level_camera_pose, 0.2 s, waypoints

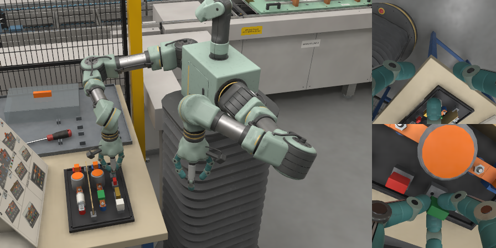R -247 1107 1343, 0 100 3, -25 -3 97, 9, tips 0 -12 145, 12 6 146, -10 6 146. L 40 870 1020, 0 100 1, -9 1 -100, 48, tips 0 32 146, 28 -16 146, -28 -16 147. Base. Camera 2027, 1 56 83, 100 -3 0
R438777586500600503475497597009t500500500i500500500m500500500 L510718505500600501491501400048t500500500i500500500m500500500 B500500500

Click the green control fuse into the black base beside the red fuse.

R438778586500600503475497597000t500512493i479492488m521491486 L510718505500600500491500400048
